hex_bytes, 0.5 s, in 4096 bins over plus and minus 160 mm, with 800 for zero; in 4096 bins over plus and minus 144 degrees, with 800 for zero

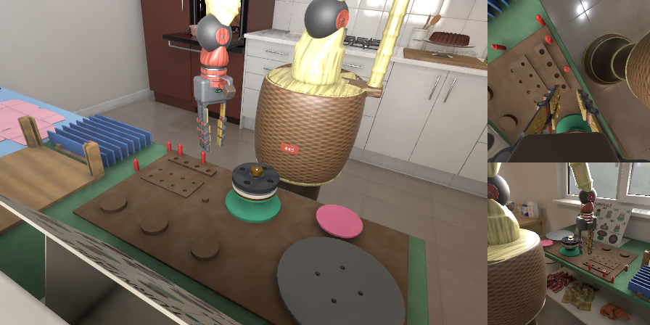R -60 373 705, 1 100 -2, 82 1 57, 36. Camera 483, 4 53 85, 100 -7 0

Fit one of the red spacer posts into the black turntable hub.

A037E39467FD80279DBAD
